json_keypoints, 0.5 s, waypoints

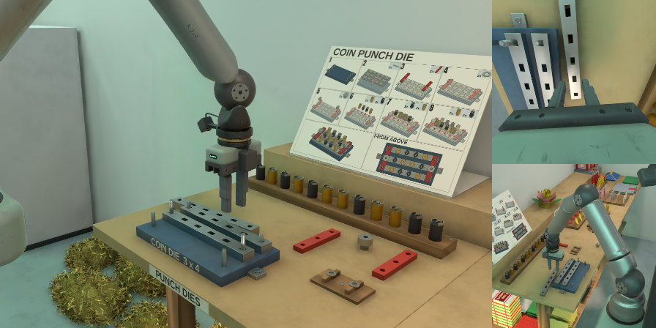R 481 -213 53, 0 0 -100, 100 8 0, 32. Base. Camera -116 -861 405, 67 69 -29, 72 -69 1
{"arm": {"points": [481.6, -212.9, 173.3, 455.3, -214.9, 53.4, 506.9, -210.5, 53.3]}, "base": [0.0, 0.0, 0.000]}

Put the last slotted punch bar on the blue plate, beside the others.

{"arm": {"points": [482.1, -212.4, 137.4, 456.4, -214.6, 17.4, 507.9, -210.1, 17.4]}, "base": [0.0, 0.1, 0.000]}
